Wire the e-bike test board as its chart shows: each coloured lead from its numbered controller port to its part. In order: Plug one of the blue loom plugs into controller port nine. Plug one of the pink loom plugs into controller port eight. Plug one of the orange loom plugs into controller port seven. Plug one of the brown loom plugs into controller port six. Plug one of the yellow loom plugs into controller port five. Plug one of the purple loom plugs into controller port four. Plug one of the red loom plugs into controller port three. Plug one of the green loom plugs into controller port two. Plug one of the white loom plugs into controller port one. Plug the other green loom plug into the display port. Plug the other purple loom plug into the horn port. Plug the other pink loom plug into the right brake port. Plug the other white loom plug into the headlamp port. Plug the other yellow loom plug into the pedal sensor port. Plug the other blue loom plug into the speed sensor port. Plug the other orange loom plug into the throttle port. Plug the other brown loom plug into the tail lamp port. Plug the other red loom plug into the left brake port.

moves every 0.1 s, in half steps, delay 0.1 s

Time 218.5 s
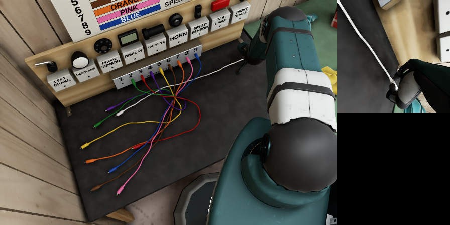C564 R585742436544588516465500594001t518535606i518557608m507543564e567617360

hold
R479484486496494498500
R458466471494488496500
R439450459492484495500t501510495i502491495m500501500
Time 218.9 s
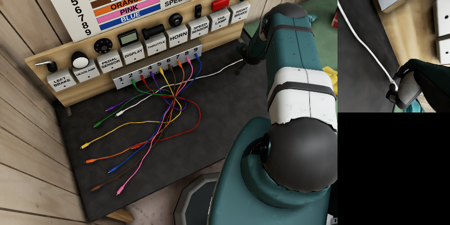C564 R584741435544588516464501593001t518535606i518557608m506544563e566615360

R428446452488480495500t501512494i502489494
R422444450487476493500t502514493i503488493
R418446449487474493500t502515492i503486491
R412452449489474493500t502517490i503484489
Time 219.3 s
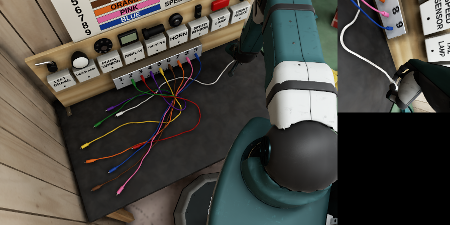C564 R568729424546587517449510586000t518536606i522557608m506545563e560597363

R408458452489472493500t503517490i500483488
R403470454487470493500
R399480458487468491500t504518490i504482487
R397492460489466491500
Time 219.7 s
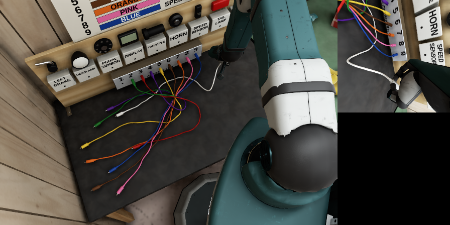C564 R549721415547586519434520572000t517537605i518557608m506545563e548584362

R397498462489466491500
R395500461489464491500t504516491i504483488
R395500463489464491500t504517491i504482488
R397502464491464491500t503515492i503484489
